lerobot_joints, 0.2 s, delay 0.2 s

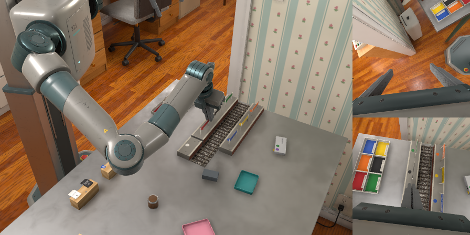R joints 59 32 -55 107 -109 90 -4, 614 -81 59, 14 36 -92, 93 -38 0, 2. L joints 89 104 -63 141 -84 89 -4, 361 486 236, 38 2 -92, -62 -74 -27, 128. Torso joints 662. Base. Camera 670 -1129 900, -13 77 -63, 99 17 0
{"right_j1.pos": 59.5, "right_j2.pos": 31.8, "right_j3.pos": -55.5, "right_j4.pos": 107.3, "right_j5.pos": -109.3, "right_j6.pos": 89.9, "right_j7.pos": -4.1, "right_grip.pos": 1, "left_j1.pos": 89.0, "left_j2.pos": 104.2, "left_j3.pos": -63.0, "left_j4.pos": 140.9, "left_j5.pos": -84.0, "left_j6.pos": 88.8, "left_j7.pos": -4.2, "left_grip.pos": 100, "t1.pos": 662.0, "forward.pos": 0.0, "left.pos": 0.0, "turn_left.pos": 0.0}

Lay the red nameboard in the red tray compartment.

{"right_j1.pos": 62.4, "right_j2.pos": 30.1, "right_j3.pos": -56.3, "right_j4.pos": 106.1, "right_j5.pos": -108.2, "right_j6.pos": 93.7, "right_j7.pos": -2.6, "right_grip.pos": 2, "left_j1.pos": 89.0, "left_j2.pos": 104.2, "left_j3.pos": -63.0, "left_j4.pos": 140.9, "left_j5.pos": -84.0, "left_j6.pos": 88.8, "left_j7.pos": -4.2, "left_grip.pos": 100, "t1.pos": 662.0, "forward.pos": -0.1, "left.pos": -0.1, "turn_left.pos": 0.0}
